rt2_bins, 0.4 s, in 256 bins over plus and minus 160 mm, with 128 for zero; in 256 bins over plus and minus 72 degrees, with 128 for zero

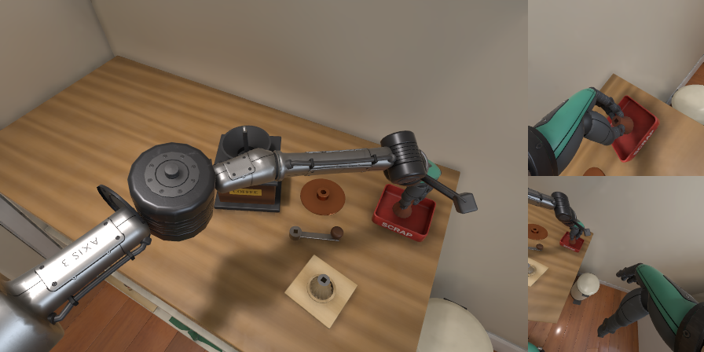R 441 -170 1130, 0 0 -100, 100 0 0, 96, tips 15 -12 123, 21 106 124, 4 106 125, -13 107 122, -28 104 102. L 737 64 879, 0 1 -100, -100 10 0, 13, tips 15 -31 124, 24 -58 126, 6 -61 125, -10 -42 56, -22 -42 51. Base. Camera 270 3 1429, 43 46 -78, 70 -71 -3

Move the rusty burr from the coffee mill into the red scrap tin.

0 128 128 128 128 128 128 0 128 128 128 128 128 128 128 128 128 128 128 128 128 128 128 128 128 119 128 128 128 255 128 128 128 128 128 128 128 128 128 128 128 128 128 128 128 128 128 128
